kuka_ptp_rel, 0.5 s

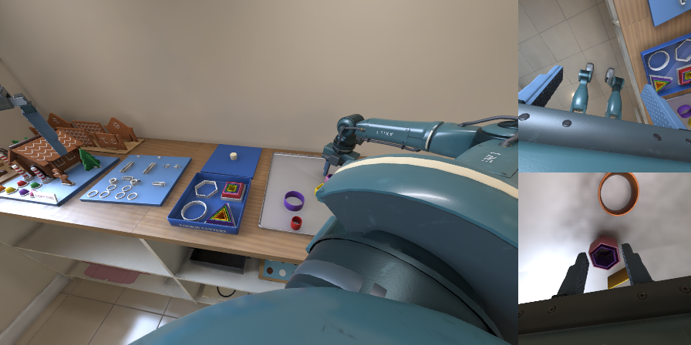R joints 85 110 -100 96 -90 76 -103, 235 -619 38, -1 0 -100, -100 4 1, 47. L joints 123 12 -104 65 -58 98 -129, 511 57 323, 0 0 -100, 0 -100 0, 110. Torso joints 392. Base. Head -46 40. Camera 89 -61 480, 53 -55 -64, -72 -70 0

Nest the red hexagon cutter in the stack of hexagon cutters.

R: PTP_REL {A1 2.18, A2 1.33, A3 6.43, A4 1.10, A5 0.08, A6 8.52, A7 -0.09}
L: PTP_REL {A1 0.04, A2 -0.07, A3 0.02, A4 -0.15, A5 0.03, A6 0.10, A7 -0.05}
